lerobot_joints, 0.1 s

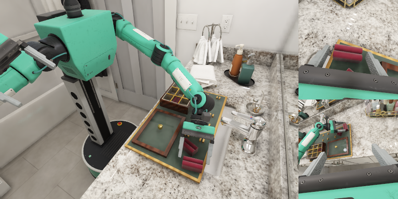R joints -6 75 60 130 -79 92 38, 403 -437 404, 71 27 -65, 9 -95 -31, 110. L joints 74 -11 -78 31 -69 46 -57, 769 -235 56, 15 -77 -62, -98 -20 0, 87. Torso joints 679. Base. Camera 822 -574 599, -43 65 -63, 86 50 -7
{"right_j1.pos": -6.1, "right_j2.pos": 75.4, "right_j3.pos": 60.0, "right_j4.pos": 130.0, "right_j5.pos": -79.2, "right_j6.pos": 92.0, "right_j7.pos": 38.5, "right_grip.pos": 100, "left_j1.pos": 73.7, "left_j2.pos": -10.9, "left_j3.pos": -78.1, "left_j4.pos": 30.6, "left_j5.pos": -69.2, "left_j6.pos": 46.5, "left_j7.pos": -56.9, "left_grip.pos": 79, "t1.pos": 679.4, "forward.pos": 0.0, "left.pos": 0.0, "turn_left.pos": 0.0}

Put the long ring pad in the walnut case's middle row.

{"right_j1.pos": -6.1, "right_j2.pos": 75.4, "right_j3.pos": 60.0, "right_j4.pos": 130.0, "right_j5.pos": -79.2, "right_j6.pos": 92.0, "right_j7.pos": 38.5, "right_grip.pos": 100, "left_j1.pos": 73.6, "left_j2.pos": -10.8, "left_j3.pos": -78.1, "left_j4.pos": 31.0, "left_j5.pos": -69.3, "left_j6.pos": 46.1, "left_j7.pos": -57.1, "left_grip.pos": 43, "t1.pos": 679.4, "forward.pos": -0.1, "left.pos": 0.2, "turn_left.pos": 0.0}
